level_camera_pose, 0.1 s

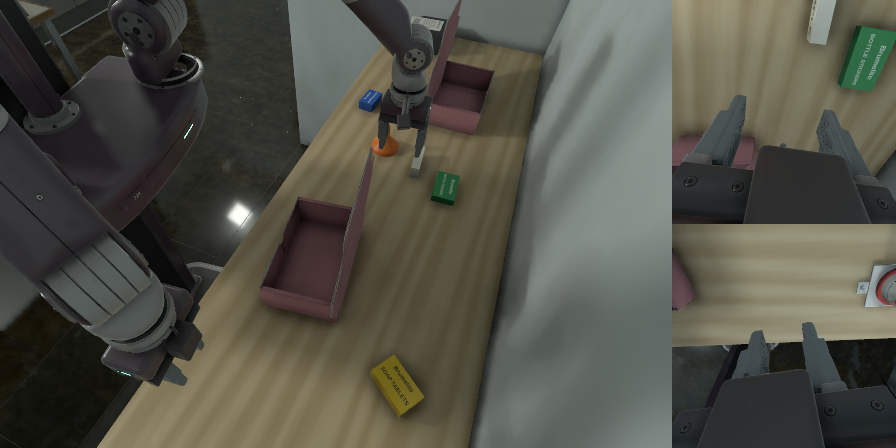R -198 502 155, 0 100 0, -26 0 -96, 36. L 147 570 648, 3 100 0, 93 -3 -37, 72. Base. Camera 714, 0 80 60, 100 0 0
R450625289500600500474500404036 L537642412503600500593497463072 B500500500

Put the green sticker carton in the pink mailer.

R450625289500600501474500404036 L536642412504600500593497463072 B521512500
